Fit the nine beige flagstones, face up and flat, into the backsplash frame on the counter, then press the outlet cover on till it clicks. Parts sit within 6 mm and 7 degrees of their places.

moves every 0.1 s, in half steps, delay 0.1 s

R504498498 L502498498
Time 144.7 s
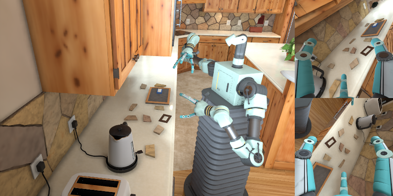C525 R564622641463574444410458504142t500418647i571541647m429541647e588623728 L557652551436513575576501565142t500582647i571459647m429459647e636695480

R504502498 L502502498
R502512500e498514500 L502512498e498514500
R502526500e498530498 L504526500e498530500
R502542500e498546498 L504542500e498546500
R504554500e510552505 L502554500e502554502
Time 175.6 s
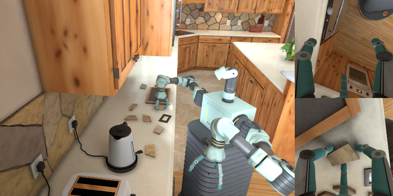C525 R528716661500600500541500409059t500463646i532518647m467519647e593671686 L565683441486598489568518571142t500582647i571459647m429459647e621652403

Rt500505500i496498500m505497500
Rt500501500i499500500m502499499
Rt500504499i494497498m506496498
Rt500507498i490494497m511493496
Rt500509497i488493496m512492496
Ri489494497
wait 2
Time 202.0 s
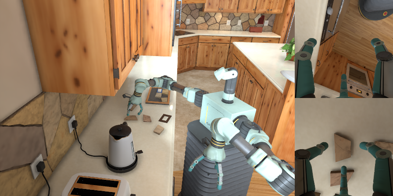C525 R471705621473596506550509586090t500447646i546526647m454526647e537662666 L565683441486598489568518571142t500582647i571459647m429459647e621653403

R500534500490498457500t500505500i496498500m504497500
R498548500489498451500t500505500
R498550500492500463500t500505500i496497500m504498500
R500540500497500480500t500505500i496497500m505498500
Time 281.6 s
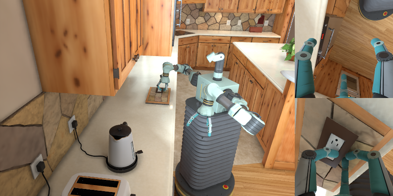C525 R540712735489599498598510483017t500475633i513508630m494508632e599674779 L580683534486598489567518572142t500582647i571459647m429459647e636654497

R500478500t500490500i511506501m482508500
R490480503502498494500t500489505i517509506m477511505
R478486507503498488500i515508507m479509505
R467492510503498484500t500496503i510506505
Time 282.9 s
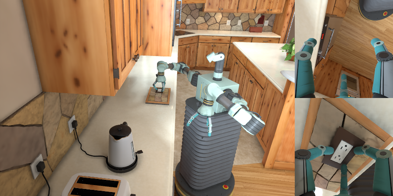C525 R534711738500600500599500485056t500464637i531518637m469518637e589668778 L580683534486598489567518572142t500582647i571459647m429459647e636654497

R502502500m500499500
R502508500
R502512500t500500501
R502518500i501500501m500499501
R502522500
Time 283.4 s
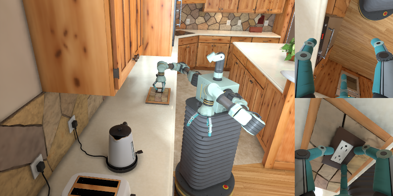C525 R534711737499600500599501484056t500464636i531518636m469518636e589669778 L581683534486598489567518572142t500582647i571459647m429459647e636654497

R502526500
R502528500m499499502
Rt500499502i500500502
Ri500500503
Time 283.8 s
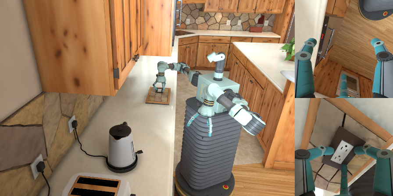C525 R534711737499600500599501484056t500464636i532518635m470518636e589669778 L581683534486598489567518572142t500582647i571459647m429459647e635654497

Rm498499503
Rt500500502
Ri499501504m497499504
R502514502t500496506i506505512m490502512
R502490502t500487510i516510514m480508514
R498456496504500504500t500484509i520513513m475511512
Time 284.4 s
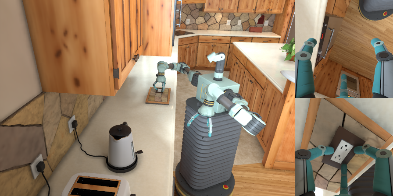C525 R534710737500600500599500485057t500460641i531517642m471518642e588668778 L581683534486598489567518572142t500582647i571459647m429459647e635654497

R493418484511500519500t500488505i522514508m472512507
R490408471516500531500i512508501m483508501
R490430463518500533500i499499497m502501498
R494468468515500525500i495497497m508498498
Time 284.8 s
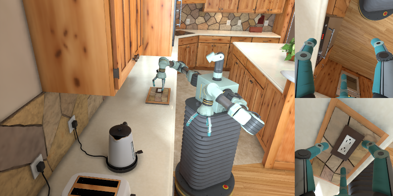C525 R531697733484598509597517485096t500448647i549529648m448529649e583665777 L581683534486598489567518572142t500582647i571459647m429459647e636654497

Rt500499500m508497498
R498498494502500506500
R500500500500500502500i499499499
hold
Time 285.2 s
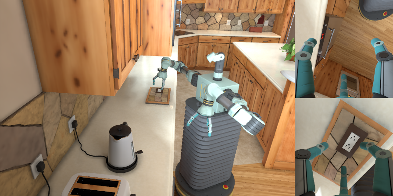C525 R530696731480597511597522486090t500447647i546527647m454526647e582665776 L580683534486598489567518572142t500582647i571459647m429459647e636654497

hold
hold
hold
hold
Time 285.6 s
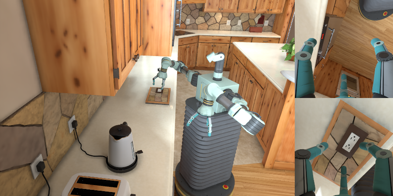C525 R530696731480597512597522486090t500447647i546526646m454526647e582665776 L581683534486598489567518572142t500582647i571459647m429459647e636654497

hold
hold
hold
hold
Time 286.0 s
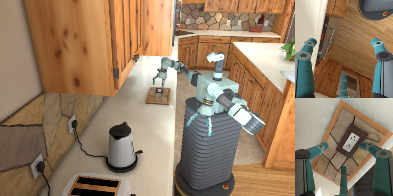C525 R530696731480597511597522486090t500447647i546526646m454526647e582665776 L580683534486598489567518572142t500582647i571459647m429459647e636654497

done
